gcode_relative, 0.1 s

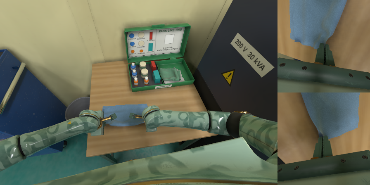R 345 -117 21, 29 -4 -96, 95 -12 29, 2. L 377 128 22, 29 -6 -96, -95 11 -29, 2. Base. Head -11 56. Camera 104 -14 687, 55 -11 -83, -20 -98 0

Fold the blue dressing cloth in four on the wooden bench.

T1 G91 G1 X1.1 Y0.0 Z-0.6 A0.0 B0.0 C0.0 S4.2
T2 G91 G1 X0.7 Y0.0 Z-0.7 A0.0 B0.0 C0.0 S3.4
